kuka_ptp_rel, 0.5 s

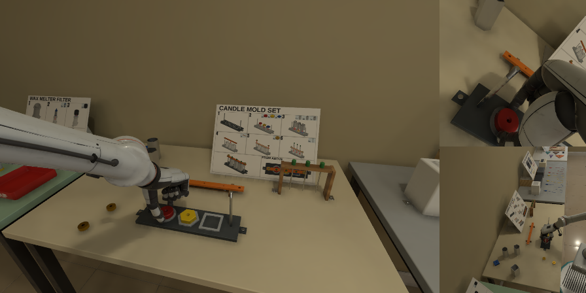R joints -2 -14 141 23 21 -45, 486 72 35, 1 -1 -100, 95 30 0, 24, tips 21 33 177, 22 96 178, 10 62 94, -14 59 83, -31 58 75. Torso joints 371. Base. Camera 157 -332 495, 77 46 -44, 51 -86 -2

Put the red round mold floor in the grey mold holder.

PTP_REL {A1 -0.09, A2 -0.05, A3 -0.11, A4 -0.37, A5 0.12, A6 0.39}
GRIP(27.7)
SET_thumb({thumb_x -0.9, thumb_y -8.2, thumb_z 1.0})
SET_index({index_x -0.6, index_y 8.2, index_z 1.3})
